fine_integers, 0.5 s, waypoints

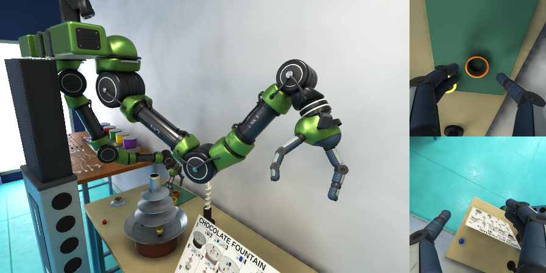R 138 -827 593, -52 -4 -85, -38 91 19, 97, tips 0 -58 146, 12 56 147, -12 56 147. L 578 76 75, 0 0 -100, 100 1 0, 66, tips 0 42 146, 12 -41 147, -12 -41 147. Base. Camera -315 -952 810, 72 63 -28, 66 -75 2
13794,-82682,59317,5786,-25314,-1037,9686,0,-5764,14571,1152,5643,14691,-1151,5621,14657,57778,7618,7488,-22064,-22333,3,6590,0,4211,14569,1151,-4090,14656,-1152,-4088,14671,0,0,0

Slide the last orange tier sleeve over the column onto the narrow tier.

13815,-82688,59307,5784,-25312,-1038,9691,0,-5862,14561,1151,5695,14693,-1152,5714,14686,57764,7485,5623,-22071,-22346,-19,5916,0,3686,14520,1152,-3667,14656,-1152,-3665,14671,0,-1,2
